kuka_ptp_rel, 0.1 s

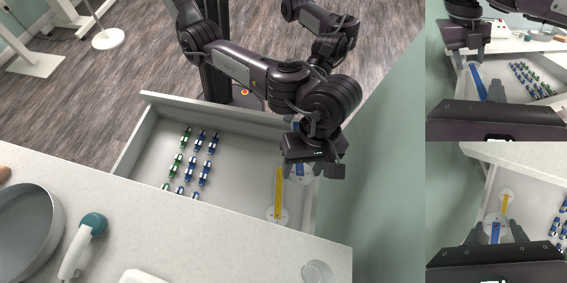R joints 52 -4 -9 54 -9 -97 41, 699 -150 146, 15 -9 -98, -40 -92 2, 60. L joints 18 1 -15 89 -55 -26 18, 571 -94 167, 43 -84 -34, -89 -45 0, 0. Torso joints 718. Camera 790 -368 626, -48 14 -87, 45 88 -11

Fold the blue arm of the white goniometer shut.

R: PTP_REL {A1 -0.96, A2 0.66, A3 -0.59, A4 1.20, A5 -0.57, A6 -0.72, A7 -0.50}
R: GRIP(44.8)
L: PTP_REL {A1 -1.66, A2 0.47, A3 0.11, A4 3.50, A5 -0.81, A6 -0.99, A7 1.70}
L: GRIP(15.0)
